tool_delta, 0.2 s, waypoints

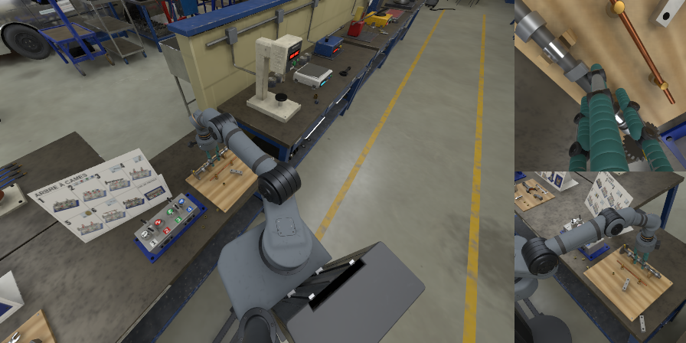R -262 805 655, 1 100 0, 84 -1 -54, 45. Base. Camera 853, 0 81 58, 100 0 0

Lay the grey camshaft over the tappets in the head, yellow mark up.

R500499500500500500477 B500500500
